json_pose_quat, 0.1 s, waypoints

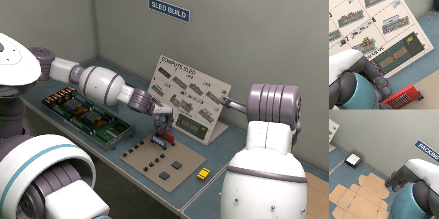R 429 -545 531, 0 0 -100, 100 0 0, 119, tips 21 -14 152, 30 130 154, 6 130 155. L 746 70 65, 5 0 -100, -100 0 -5, 16, tips 21 -40 154, 34 -76 155, 9 -76 155. Base. Camera -206 -756 1133, 60 52 -60, 67 -75 2
{"right": {"position": [0.429, -0.545, 0.531], "rotation": [0.000, 0.707, 0.707, -0.002], "gripper": 0.119, "thumb": [0.021, -0.014, 0.152], "index": [0.030, 0.130, 0.154], "middle": [0.006, 0.130, 0.155]}, "left": {"position": [0.746, 0.070, 0.065], "rotation": [0.020, -0.707, 0.707, -0.018], "gripper": 0.016, "thumb": [0.021, -0.040, 0.154], "index": [0.034, -0.076, 0.155], "middle": [0.009, -0.076, 0.155]}, "base": [0.000, 0.000, 0.000]}

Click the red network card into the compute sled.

{"right": {"rotation": [0.000, 0.707, 0.707, 0.000]}, "left": {"gripper": 0.009, "thumb": [0.021, -0.045, 0.154], "index": [0.034, -0.072, 0.155], "middle": [0.009, -0.073, 0.155]}, "base": [0.000, 0.000, 0.001]}
